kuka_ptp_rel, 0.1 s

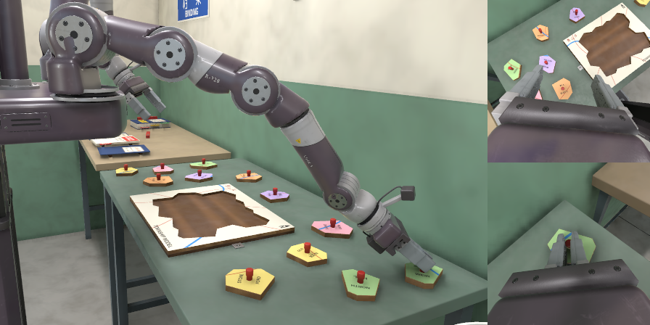R joints 24 100 -1 45 34 -19 156, 652 -495 35, 63 -48 -61, -61 -80 0, 13. L joints 59 20 31 125 81 44 -4, 319 318 253, 55 -40 -73, -69 -71 -13, 94. Torso joints 837. Base. Camera -36 -1005 431, 45 86 -25, 89 -46 2

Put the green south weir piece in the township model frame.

R: PTP_REL {A1 -0.02, A2 -1.19, A3 0.52, A4 1.03, A5 -0.50, A6 -0.30, A7 0.54}
R: GRIP(0.0)
